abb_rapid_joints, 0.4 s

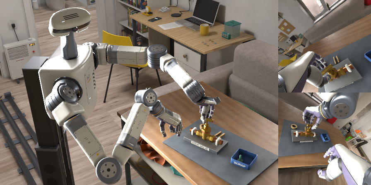R joints 43 33 -37 126 35 -104 43, 502 -138 181, 0 0 -100, 99 16 0, 28, tips 15 17 124, 15 76 126, 6 43 74, -10 40 66, -22 39 59. L joints 89 2 -98 62 61 -101 118, 655 41 148, 0 0 -100, -49 -87 0, 29, tips 16 -23 123, 21 -66 125, 4 -68 125, -13 -67 122, -28 -69 109. Torso joints 787. Base. Camera 583 -1467 1148, -14 86 -49, 99 13 -4
T_ROB_R: MoveAbsJ [43.4,32.6,-36.7,126.0,35.4,-103.6,43.2], vmax, fine, tool0;
T_ROB_R: g_MoveTo 27.5;
T_ROB_R: Set_thumb [14.7,17.2,124.1];
T_ROB_R: Set_index [14.8,76.4,125.6];
T_ROB_R: Set_middle [6.4,43.1,74.4];
T_ROB_R: Set_ring [-9.6,40.5,65.8];
T_ROB_R: Set_little [-21.6,39.3,59.4];
T_ROB_L: MoveAbsJ [89.4,2.4,-97.6,61.6,61.1,-101.4,118.4], vmax, fine, tool0;
T_ROB_L: g_MoveTo 28.7;
T_ROB_L: Set_thumb [16.0,-23.5,123.3];
T_ROB_L: Set_index [20.7,-65.9,124.7];
T_ROB_L: Set_middle [3.8,-68.5,124.8];
T_ROB_L: Set_ring [-12.9,-66.8,121.8];
T_ROB_L: Set_little [-27.6,-68.7,109.3];
Set_torso [787.1];
Set_base [0.0,0.0,0.0];

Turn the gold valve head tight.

T_ROB_R: Set_thumb [14.8,17.3,124.8];
T_ROB_R: Set_middle [6.4,43.3,74.0];
T_ROB_R: Set_ring [-10.0,40.5,65.5];
T_ROB_R: Set_little [-21.0,39.3,59.3];
T_ROB_L: g_MoveTo 18.2;
T_ROB_L: Set_thumb [15.0,-31.8,123.6];
T_ROB_L: Set_index [21.0,-61.1,124.8];
T_ROB_L: Set_middle [3.8,-63.0,124.6];
T_ROB_L: Set_ring [-13.0,-65.1,121.8];
T_ROB_L: Set_little [-27.6,-66.9,109.3];
Set_base [-0.1,0.0,0.0];
